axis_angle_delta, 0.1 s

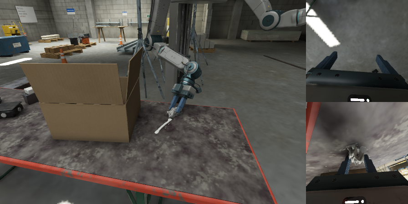R 344 -402 23, 17 -64 -75, 98 2 21, 38. L 724 240 259, 0 0 -100, 0 100 0, 110. Camera 841 -840 406, -75 47 -46, 54 84 -1

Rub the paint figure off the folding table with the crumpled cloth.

right position: 0.7 0.8 0.0; rotation: 0.00 0.01 -1.00 6.4; gripper: 3.3
left position: 0.0 0.0 0.0
